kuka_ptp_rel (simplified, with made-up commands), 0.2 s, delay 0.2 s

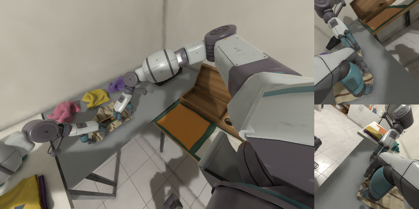R joints 117 58 -115 108 117 -42 -60, 608 -194 850, 0 0 -100, 0 100 0, 36, tips 21 30 153, 30 86 154, 6 86 154. L joints 100 42 -95 107 92 -44 -33, 612 1 830, 2 -1 -100, 0 100 -1, 39, tips 21 -28 153, 30 -88 154, 6 -86 154. Torso joints 455. Base. Head -45 48. Camera 183 -55 1411, 47 -47 -74, -71 -71 0

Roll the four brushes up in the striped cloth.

R: PTP_REL {A1 -0.10, A2 -0.08, A3 0.04, A4 -0.14, A5 0.05, A6 0.00, A7 -0.09}
R: GRIP(20.4)
R: SET_thumb({thumb_x 0.1, thumb_y 2.5, thumb_z 0.0})
R: SET_index({index_x 0.0, index_y -2.7, index_z 0.0})
R: SET_middle({middle_x 0.0, middle_y -3.3, middle_z 0.0})
L: PTP_REL {A1 -0.68, A2 1.37, A3 -0.32, A4 2.64, A5 -6.49, A6 3.35, A7 2.77}
L: GRIP(43.3)
L: SET_middle({middle_x -0.4, middle_y -1.0, middle_z 0.1})
